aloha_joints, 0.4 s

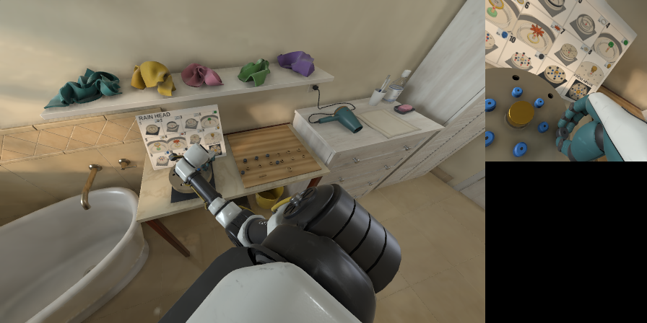R joints 21 2 85 -24 -79 43, 534 -313 939, 1 0 -100, 71 -70 1, 12, tips 15 34 124, 24 61 125, 6 61 124, -10 43 56, -22 42 51. Torso joints 458. Base. Head -47 48. Camera 44 -60 1559, 46 -49 -74, -73 -68 0
[0.367, 0.029, 1.488, -0.422, -1.376, 0.757, 0.12, 0.015, 0.034, 0.124, 0.024, 0.061, 0.125, 0.006, 0.061, 0.124, -0.010, 0.043, 0.056, -0.022, 0.042, 0.051, 0.458, 0.000, 0.000, 0.000, -0.820, 0.837]

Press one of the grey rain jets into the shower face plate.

[0.358, 0.032, 1.445, -0.420, -1.335, 0.776, 0.00, 0.017, 0.058, 0.114, 0.021, 0.048, 0.120, 0.006, 0.050, 0.119, -0.011, 0.042, 0.057, -0.022, 0.042, 0.051, 0.458, 0.000, 0.000, 0.000, -0.820, 0.837]
